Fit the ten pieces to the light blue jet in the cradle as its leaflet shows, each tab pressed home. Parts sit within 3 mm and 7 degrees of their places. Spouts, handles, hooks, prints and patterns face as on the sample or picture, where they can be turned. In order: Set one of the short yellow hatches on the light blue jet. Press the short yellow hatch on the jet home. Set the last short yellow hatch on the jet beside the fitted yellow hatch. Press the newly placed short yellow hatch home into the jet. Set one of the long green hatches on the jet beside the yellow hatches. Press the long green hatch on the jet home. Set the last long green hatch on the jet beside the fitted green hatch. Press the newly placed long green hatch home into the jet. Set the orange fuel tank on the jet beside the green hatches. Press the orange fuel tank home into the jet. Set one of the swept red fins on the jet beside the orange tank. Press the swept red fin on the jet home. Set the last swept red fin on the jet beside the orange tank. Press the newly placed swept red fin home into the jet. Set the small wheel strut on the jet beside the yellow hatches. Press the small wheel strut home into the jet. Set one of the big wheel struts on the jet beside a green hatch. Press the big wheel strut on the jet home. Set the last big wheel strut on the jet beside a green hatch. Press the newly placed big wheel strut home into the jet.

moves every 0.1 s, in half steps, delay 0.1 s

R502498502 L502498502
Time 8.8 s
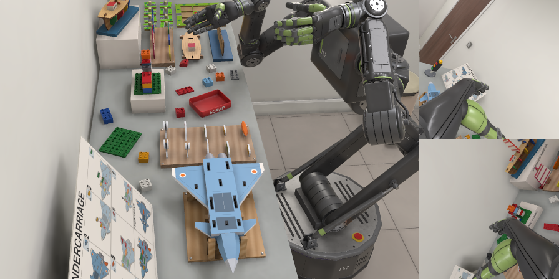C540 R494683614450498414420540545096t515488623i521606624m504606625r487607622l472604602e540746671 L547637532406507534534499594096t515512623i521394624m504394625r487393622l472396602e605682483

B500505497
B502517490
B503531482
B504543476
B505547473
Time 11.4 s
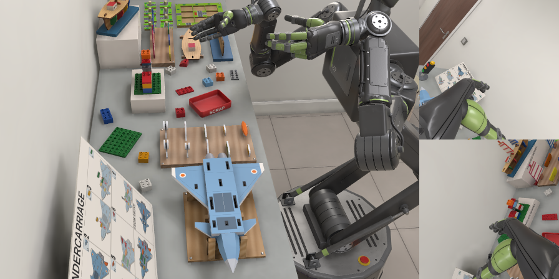C540 R499683602441498419425540554096t515488623i521606624m504606625r487607622l472604602e551745654 L543637514410507543543499590096t515512623i523394624m506394625r490461571l479463566e596682459

Lt500499500i500501500m500501500r500499495l500498494
L496504506496500498500t500488501i500515501m500512500e506496498
R502498504 L484512510490502492500e510490498
R500498506 L472522516484504486500t500486501i501513500m500512500e502492500
R500498510 L464534522478506480500t500488500i501511500m500512500
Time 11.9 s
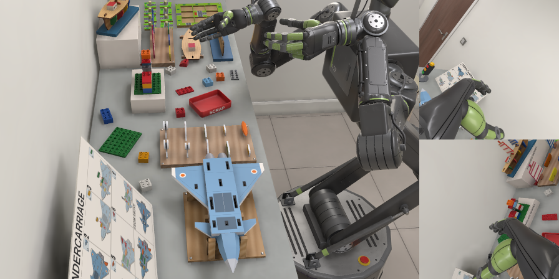C540 R499683602441498419425540554096t515488623i521606624m504606625r487607622l472604602e551745654 L541639515411512544544501590080t515501624i523409625m506405625r490460566l479461560e597681459

R498498512 L460542526474508478500t500487500i500512500m500512500
R498498512 L462546526472510476500t500488500i500512500m500512500
R498500514 L468548524472510476500t500489500i500512500m500512500
R498498516 L472548524472512478500t500490500i500505500m500512500
R498498516 L476548524472512478500t500492500i500505500m500505500
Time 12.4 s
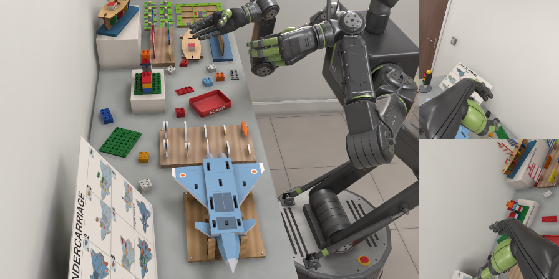C540 R498683605441498419425540554096t515488623i521606624m504606625r487607622l472604602e551746655 L531653521420541544553512584043t515483624i524427625m506424625r490460566l479461560e592681461

R498498518 L480550524472512476500t500497500m500504500
R498498520 L486552524472512478500t500501500i500501500m500501500
R498498520 L488552524472514478500t501488497i499506499m500508498r500500498l500500499
R498498520 L492554524474514478500t500497500i500502500m500501500r500500499
R496498520 L494556524474514478500t501486497i499507499m500506498r500500498l500500498
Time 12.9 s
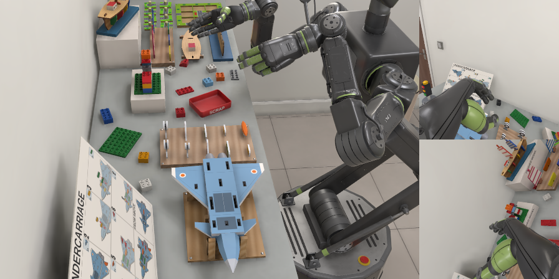C540 R497683609441498419425540553096t515488623i521606624m504606625r487607622l472604602e553746658 L526668527437568539566520572026t516473623i523432625m506432624r490460565l478461559e587681464

R496498520 L498558524472516480500t499505501i500497500m500497501r500500501l501500501
R496498520 L500558524472516480500e490492508
R496498522 L502560524472516480500e494486506
R498498520 L506562522472516480500
R498498518 L508566524474516480500
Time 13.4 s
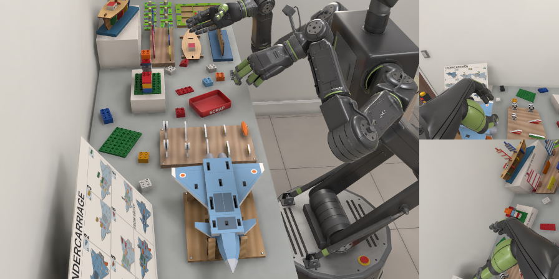C540 R495683615441498419425540553096t515488623i521606624m504606625r487607622l472604602e554747661 L526686533457586526579522556031t515476624i523430625m506430625r490460566l479461560e583680467

R496498516 L508566524474516480500
R496498516 L510568524472516480500e482488516
R498498516 L512572524472518480500e482488518
R500498514 L516572524472518482500e476496522
R500498512 L516576526472518482500e472494526
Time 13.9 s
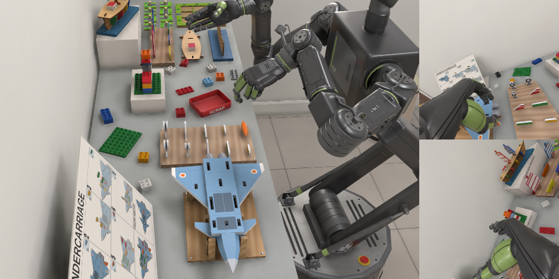C540 R494683619441498419425540553096t515488623i521606624m504606625r487607622l472604602e556747664 L529707539479598506592518536032t515476624i523430625m506430625r490460566l479461560e577680472

R498498510 L514580526472516482500e468494530
R500498508 L514584524472516482500e464500538
L516588526472516482500e460498546
R502498502 L514592526472516482500e456504554
L512592524472516484500e456518552
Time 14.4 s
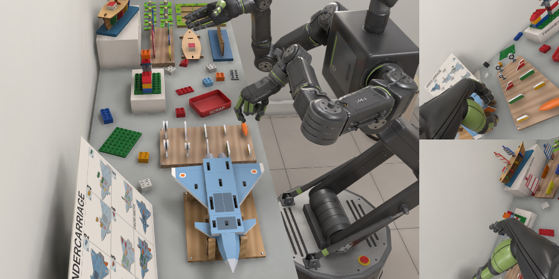C540 R493683621441498419425540553096t515488623i521606624m504606625r487607622l472604602e556747665 L533731545495598481598508518032t515476624i523430625m506430625r490460566l479461560e566679483

L508592522474514484500
L504580518480510488500
L502566512488506492500
L504548506494504496500
L504532500
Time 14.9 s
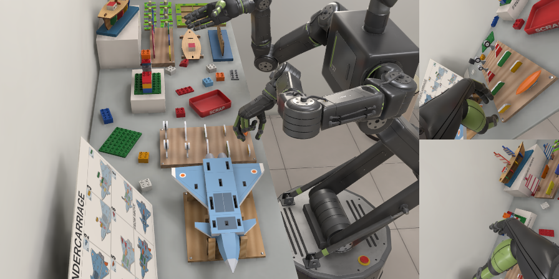C540 R493683621441498419426540553096t515488623i521606624m504606625r487607622l472604602e556747665 L534750549503594466600500509032t515476624i523430625m506430625r490460566l479461560e559686493

L502516498
hold
L502500500
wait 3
R502496498
R504494498 L504496498
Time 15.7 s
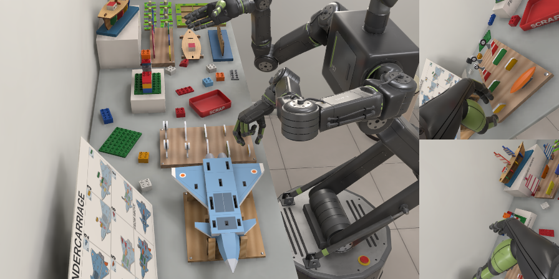C540 R493683621441498419425540553096t515488623i521606624m504606625r487607622l472604602e556747665 L534753549503594466600500509032t515476624i523430625m506430625r490460566l479461560e558689494

hold
R504496498 L502496498
hold
hold
L500504496500496500500t500495500i500504500m500505500
L498512494502494502500
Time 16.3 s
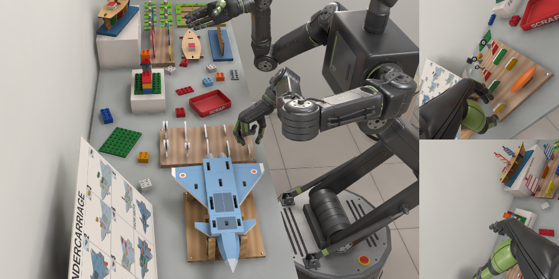C540 R493683621441498419425540553096t515488623i521606624m504606625r487607622l472604602e556747665 L534753549503594466600500510030t515475624i523431625m506431625r490460566l479461560e558689494

L500518494t500495500m500505500
L502522494500498500500t500496500i500504500m500505500
L502520498t500496500m500505500
L500514500i500504500m500505500
L500508500t500496500i500504500m500505500
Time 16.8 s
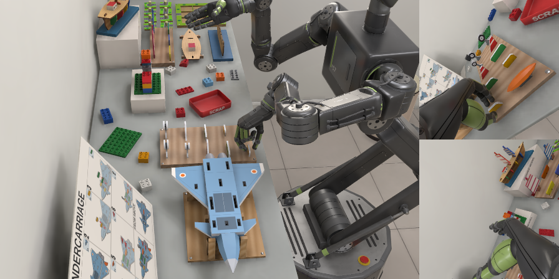C540 R493683621441498419425540553096t515488623i521606624m504606625r487607622l472604602e556747665 L534758548504594466599500512016t515469624i523436625m506439626r490460566l479461560e558692494

Lt500496500i500504500m500505500
Lt500496500i500504500m500505500
Lt500496500i500504500m500506500
Lt500496500i500504500m500506499
Lt500498500i500504500m500501499
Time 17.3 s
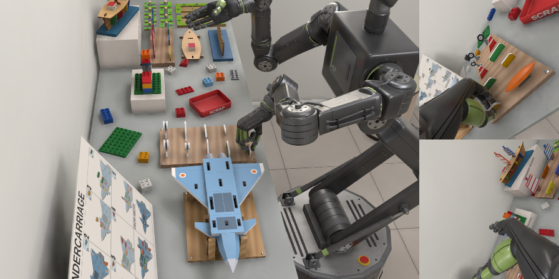C540 R493683621441498419425540553096t515488623i521606624m504606625r487607622l472604602e556747665 L534759548504594466599500512004t515464625i523443625m506447626r490460566l479461560e558692494

L502488498t500501500i500504500m500500499
L502474498i500505500
L502452496t500496499i500500499m500501499
L500436490500500502500t501490497i500500499m500503498r500500499l500500499e510448490
L494422472498500506500t501486496i499501499m500505498r500500497l500500497e522426478
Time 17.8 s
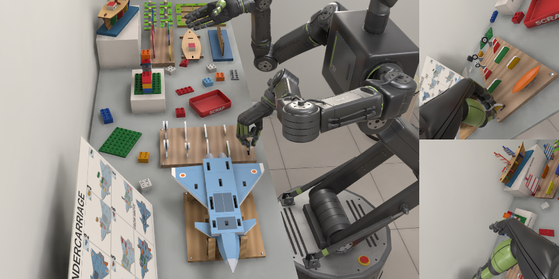C540 R493683621441498419425540553096t515488623i521606624m504606625r487607622l472604602e556747665 L533750547503594466599501512002t515463624i524445625m506446625r490460566l479461560e559686492

L488418454498500508500i499505499m500506498
L482430432498500510500i499506498r500500497l501500497
L478448414496500510500m499507497r500500497l501500498
L475466404496500512500r500500497l500500498
L473478400496500512500m499506497r500500497l500500498
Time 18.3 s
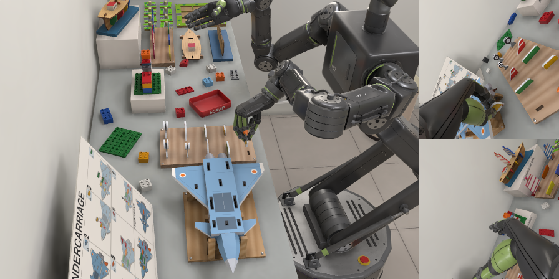C540 R493683621441498419425540553096t515488623i521606624m504606625r487607622l472604602e556747665 L529735531496593464599509511001t515462624i524446625m506447625r490460562l479460556e570675480

L473486400496500510500
L473488400496500508500r500499497l500499498
L471488400498502504500
L471488398
L471488398500500498500r499499498l500499498
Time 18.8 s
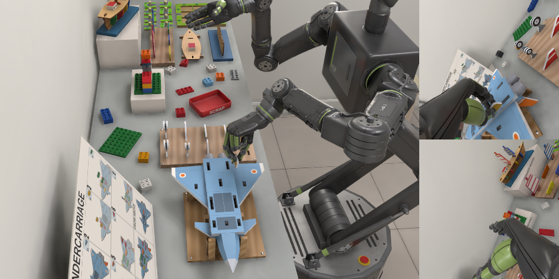C540 R493683621441498419425540553096t515488623i521606624m504606625r487607622l472604602e556747665 L519731501489592462598516510001t515462624i524446625m506447625r491459558l479459553e594679461

L471488400502500494500
L469488400502500492500
L469488400502502490500r500498499
L471488402502502490500
L471488404502500490500e508496498
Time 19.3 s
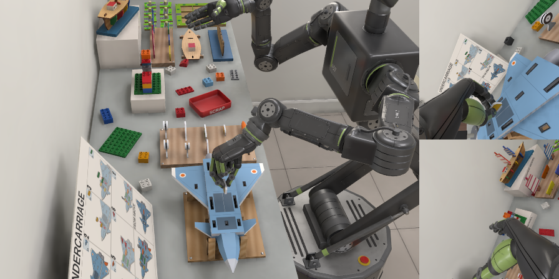C540 R493683621441498419425540554096t515488623i521606624m504606625r487607622l472604602e556747665 L511729474497594465599507510001t515462624i524446625m506447625r490457556l478459551e603681457

L472494412502500492500e498494502
L476500424
L484510442500500498500
L490518458
L494520480
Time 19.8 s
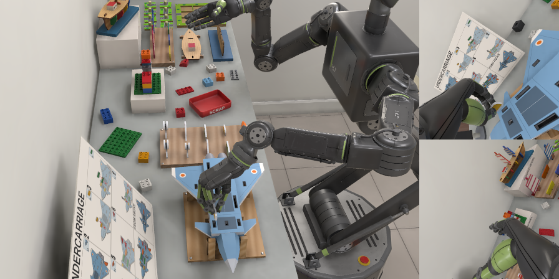C540 R493683621441498419425540554096t515488623i521606624m504606625r487607622l472604602e556747665 L506730456501594467599503510001t515462624i524446625m506447625r490457556l478459551e603681457

L498518496
L502508502
L502502502
L502498502
hold
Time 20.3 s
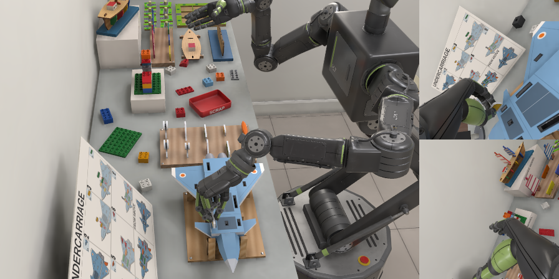C540 R493683621441498419425540554096t515488623i521606624m504606625r487607622l472604602e556747665 L505734454501594466599503510001t515462624i524446625m506447625r490457556l478459551e602682457

hold
hold
L502496504
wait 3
L504498508496508500500
L506502514494516500500
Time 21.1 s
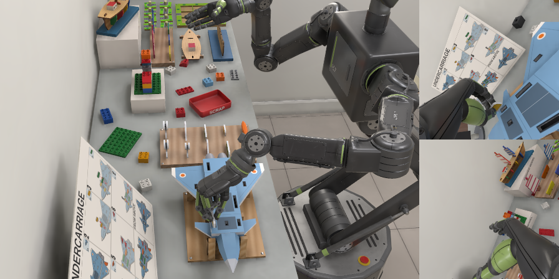C540 R493683621441498419425540554096t515488623i521606624m504606625r487607622l472604602e556747665 L505734455500594465600503508001t515462624i524446625m506447625r490457556l478459551e603682457

L506502510496512500500
L504502504
L502504502
L502504502
L502506502
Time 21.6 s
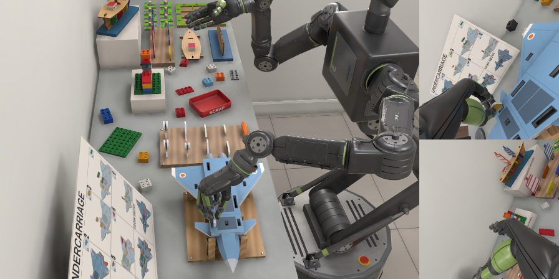C540 R493683621441498419425540554096t515488623i521606624m504606625r487607622l472604602e556747665 L506735456498593464600503502001t515462624i524446625m506447625r490457556l478459551e604683456

L502506502
L502504502
hold
hold
hold
L502504500
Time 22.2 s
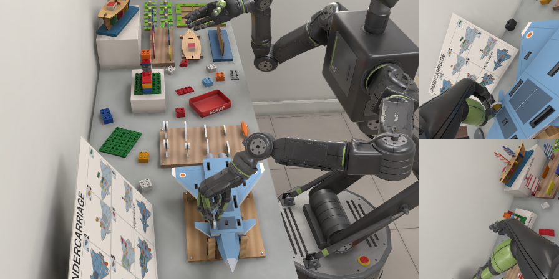C540 R493683621441498419425540554096t515488623i521606624m504606625r487607622l472604602e556747665 L506737456498593464600503503001t515462624i524446625m506447625r490457556l478459551e604683456

L502512500
L502516502
L502520502
L500516500
hold
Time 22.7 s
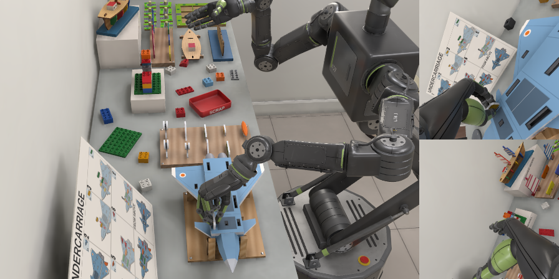C540 R493683621441498419425540554096t515488623i521606624m504606625r487607622l472604602e556747665 L505739456498593464600503503000t515462624i524447625m506447625r490457556l478459551e603684456

L502500500
L502494500
L502494500
L502494500
hold
hold
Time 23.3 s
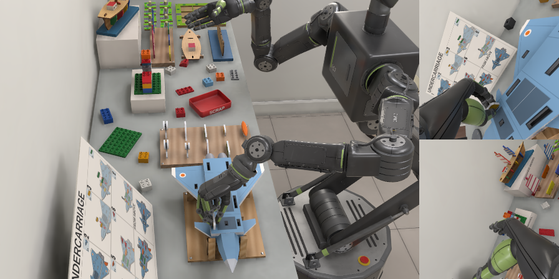C540 R493683621441498419426540554096t515488623i521606624m504606625r487607622l472604602e556747665 L505739456498593464600503503001t515462624i524446625m506447625r490457556l478459551e603684456

L502498502t501492498i499503499m500505498
L502500502t500497499i500501499m500502499
Lt500501500i500499500m500499500
L502494500t500503500i500497500m500497500
L502488500506498500500t500505500i500495500m500495500
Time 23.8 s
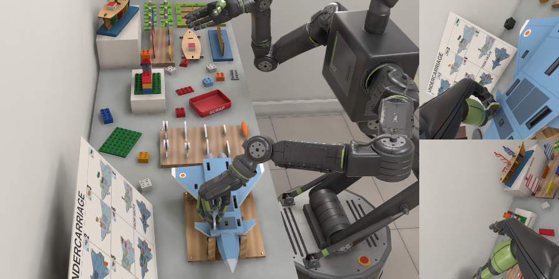C540 R493683621441498419425540554096t515488623i521606624m504606625r487607622l472604602e556747665 L506739456498593464600503503003t515463625i524445625m506446625r490457556l478459551e603684456

L502480498514496500500t500506500i500493501m500492500r500502504l500500503
L502476498520496500500t500503500i500495501l500501503
L502476498522496500500r500502507l501502506
L502480498522496500500m500499500r500500504l500501503
L502482498522494500500r500500504l500500503
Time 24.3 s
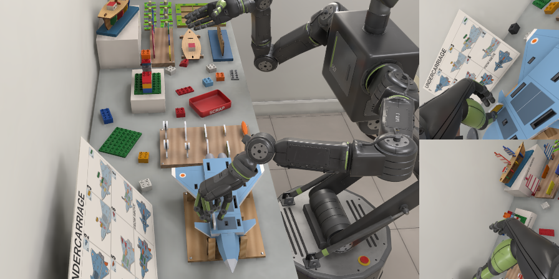C540 R493683621441498419425540554096t515488623i521606624m504606625r487607622l472604602e556747665 L506735456499598478600502506016t515469625i524438626m506438625r490459562l478460556e605684456

L502486500514496500500l500500502
Lr500500502
Lr500500502
Ll501500501
L502498502502500500500t500494500i500506500m500505500r500501501l501501501
L508498500510498502500
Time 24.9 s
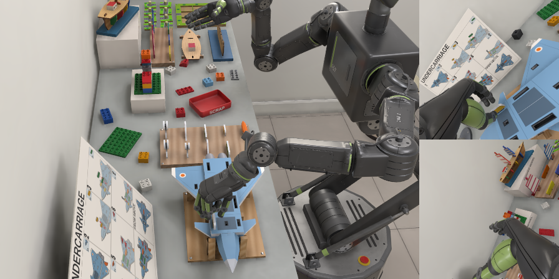C540 R493683621441498419425540554096t515488623i521606624m504606625r487607622l472604602e556747665 L506733456500599486600501508016t515469625i524438626m506438625r490459566l479460559e605684456

L512498496520494502500t500494500i500507500m500505500
L510498496t500494500i500507500m500505500
L504500500506498500500t500494500m500505500
Lm500506500
Lt500495498i499504498m500502499
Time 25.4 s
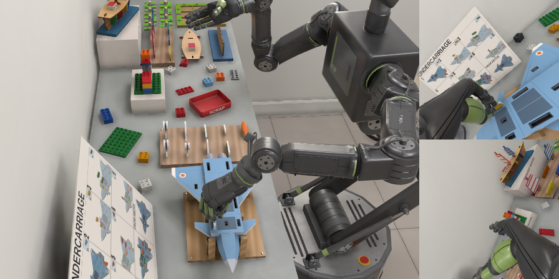C540 R493683621441498419425540554096t515488623i521606624m504606625r487607622l472604602e556747665 L507733455499600496599501511000t515460625i524448626m507446626r490460566l479461559e607685455

Lt501492497i499505498m499503498r500500498l500499498
Li499503498r500500497l500500497
Lt501495499i499502499m500502499r500500497
Lr500500497l500499498
Lr500499498
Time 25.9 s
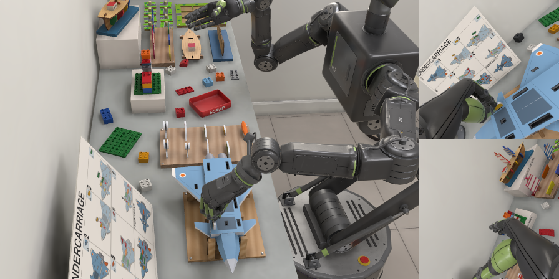C540 R493683621441498419425540554096t515488623i521606624m504606625r487607622l472604602e556747665 L507733456499600497599501511000t515457624i524449625m506448625r490460563l479461557e607685455

L502498502r500499498l500499499
L502502502
L502514502
L502524502
L504534502
L506542500e500504500
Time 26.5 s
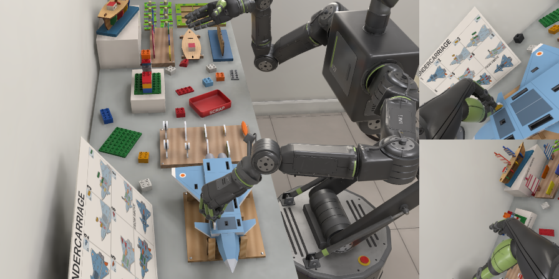C540 R494683621441498419425540553096t515488623i521606624m504606625r487607622l472604602e556747665 L507734456498600497599503511000t514458625i523451625m506448625r490459561l478460555e607685455

L508544500
L510540500t501495498i501499501
L508524500
L508508500
L506506500i501499500
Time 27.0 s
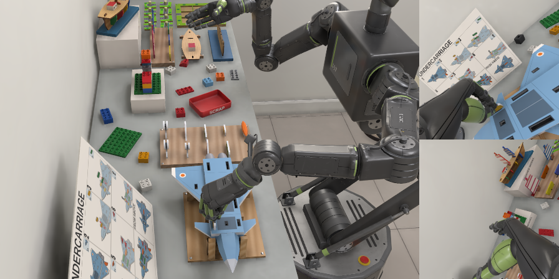C540 R494683621441497419425540553096t515488623i521606624m504606625r487607622l472604602e556747665 L507734456496600497599504511000t514459625i523452625m506449625r490459561l478460555e607685455

hold
L506506502
hold
L504508502
L504520502
L504534504
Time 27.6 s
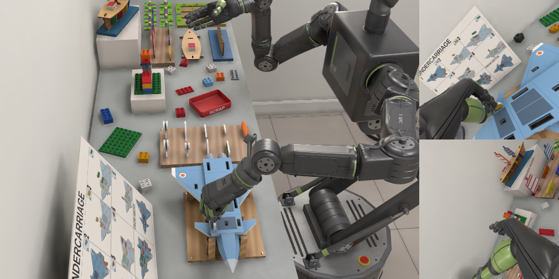C540 R493683621441498419425540554096t515488623i521606624m504606625r487607622l472604602e556747665 L507734456498600497599502511000t514458624i524451625m506448625r490459561l478460555e607685455

L506548502
L510562502
L512566500t501495498
L512562500t502490497i501498501m500502500
L512536500t503485494i500501500m499504498r500499498l500499498
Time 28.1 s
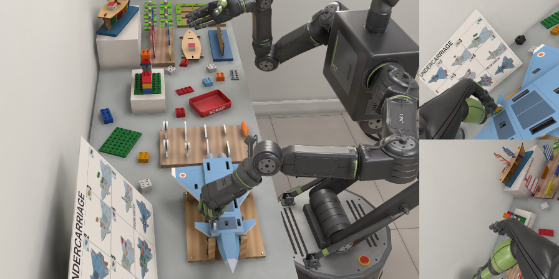C540 R494682622441497419425540553096t515488623i521606624m504606625r487607622l472604602e556747665 L506735456494600496599507511000t513460624i523455623m506450624r490459561l478460555e607686455

L512510500t503485495r500500497
L510504500r500499497l501499498
Lt503487496i498504499m500504498l500499498
Lr499499498l500499498
Lr499499498
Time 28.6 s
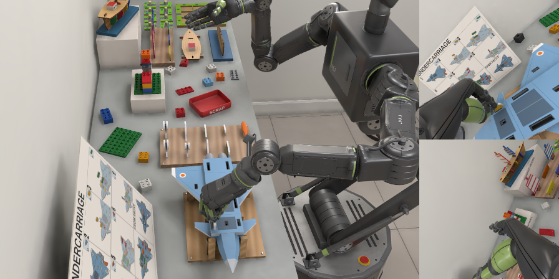C540 R493683621441498419425540554096t515488623i521606624m504606625r487607622l472604602e556747665 L507734456498600497599502511000t514456624i523452625m506449624r490458557l478458552e607685455

L504502502i499504498
L502486502t502494497i500499499m500500499r500500502l501501501
L500466510500500502500t502505499i501491500m500493500r500501504l501501503
L502460538498500504500t501513500i501485501m500488500r500502508l501502504
L506470570498500504500t501514501i501487501m500489501l501502506e502482502
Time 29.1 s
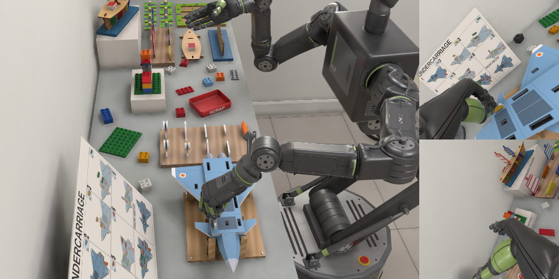C540 R493683620441498419426540554096t515488623i521606624m504606625r487607622l472604602e556747665 L507731456498600497599502511000t514457623i523449625m506446624r490458558l479459553e607684455

L507486594496500504500i500493500r500501505
L509496606494500506500l500501504
L509504612492500508500l500500502
L509508612492500510500r500500501
L509510612492500510500
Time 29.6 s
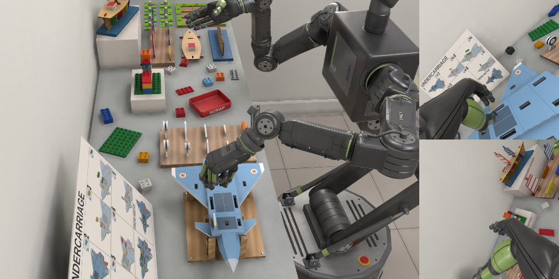C540 R493683621441498419425540554096t515488623i521606624m504606625r487607622l472604602e556747665 L508728480493599492599508511020t515470624i524436625m506435625r490460566l479461560e605681456

L511508612492500510500e450486522
L509508612490498508500
L509508612490498506500
L509510612490498504500
L509508610490498500500
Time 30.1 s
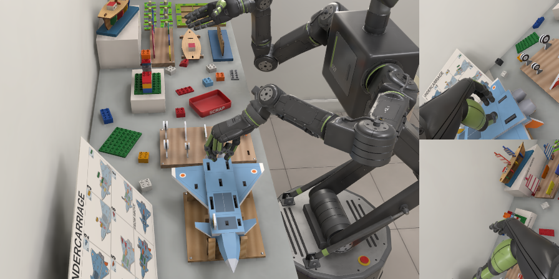C540 R493683621441498419426540554096t515488623i521606624m504606625r487607622l472604602e556747665 L511732512485597482598517511020t515471624i524436625m506435625r490460566l479461560e586678465

L507510612490498496500e406478579
L507510612490498494500
L507508610490498492500
L507508608492498490500
L507510608492500488500
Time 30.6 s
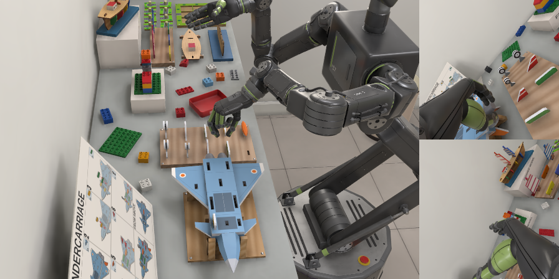C540 R493683621441498419426540554096t515488623i521606624m504606625r487607622l472604602e556747665 L512734539490596473598514511020t515471624i524436625m506435625r490460566l479461560e567674484

L507516606494500486500
L507530602496500488500
L507544592496500490500
L506558570496500494500
L506566544498500496500
